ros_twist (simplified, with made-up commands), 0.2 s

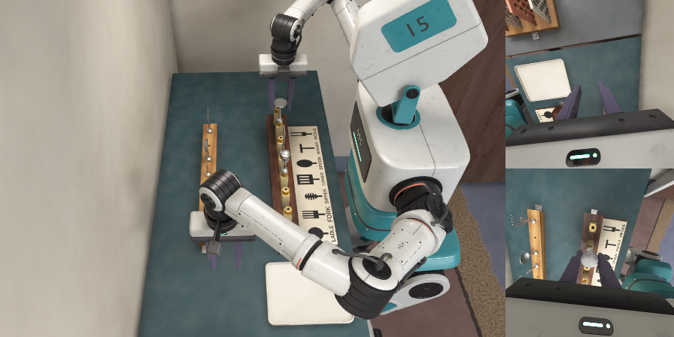R 322 -241 193, 0 -1 -100, -100 1 0, 38. L 480 270 180, 0 0 -100, 100 0 0, 43. Base. Camera 438 804 1106, -2 -66 -75, -100 3 0

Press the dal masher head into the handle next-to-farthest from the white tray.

right_twist: {linear: {x: -0.001, y: 0.000, z: -0.011}, angular: {x: 0.00, y: 0.00, z: 0.00}}
right_gripper: {position: 0.029}
left_twist: {linear: {x: 0.000, y: 0.000, z: 0.000}, angular: {x: 0.00, y: 0.00, z: 0.00}}
left_gripper: {position: 0.043}
cmd_vel: {linear: {x: 0.000, y: 0.000}, angular: {z: 0.00}}
